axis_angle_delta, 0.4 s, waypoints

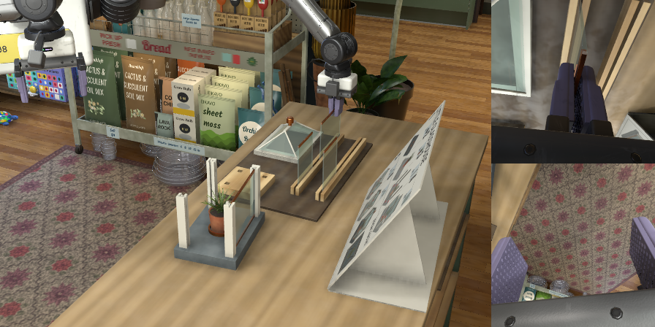R 516 50 390, 0 0 -100, 0 -100 0, 94. L 200 769 124, 1 1 -100, 69 73 1, 4. Base. Camera 1707 65 840, -85 25 -47, 29 96 -1

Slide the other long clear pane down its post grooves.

right position: 0.0 0.0 0.0
left position: 0.0 0.0 0.6; gripper: 0.0
base: 0.0 0.0 0.0
